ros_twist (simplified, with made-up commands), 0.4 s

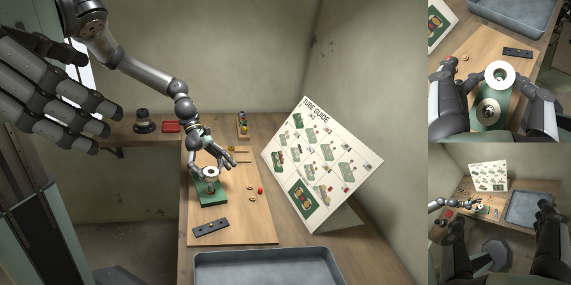R 439 -47 572, 35 71 -61, 82 -55 -17, 126, tips 0 -75 145, 23 74 147, 0 74 147, -23 74 147. L 369 372 113, 67 -39 -63, -51 -86 0, 40, tips 0 30 144, 23 -78 145, 0 -28 146, -23 -79 145. Base. Camera 707 -227 695, -40 73 -56, 87 49 3

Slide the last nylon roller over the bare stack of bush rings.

right_twist: {linear: {x: 0.000, y: 0.000, z: 0.000}, angular: {x: 0.00, y: 0.00, z: 0.00}}
right_gripper: {position: 0.126}
right_thumb: {thumb_x: 0.000, thumb_y: 0.000, thumb_z: 0.000}
right_index: {index_x: 0.000, index_y: 0.000, index_z: 0.000}
right_middle: {middle_x: 0.000, middle_y: 0.000, middle_z: 0.000}
right_ring: {ring_x: 0.000, ring_y: 0.000, ring_z: 0.000}
left_twist: {linear: {x: 0.001, y: -0.001, z: -0.031}, angular: {x: 0.04, y: 0.03, z: 0.00}}
left_gripper: {position: 0.025}
left_thumb: {thumb_x: 0.000, thumb_y: 0.000, thumb_z: 0.000}
left_index: {index_x: 0.000, index_y: 0.000, index_z: 0.000}
left_middle: {middle_x: 0.000, middle_y: 0.000, middle_z: 0.000}
left_ring: {ring_x: 0.000, ring_y: 0.000, ring_z: 0.000}
cmd_vel: {linear: {x: 0.000, y: 0.000}, angular: {z: 0.000}}
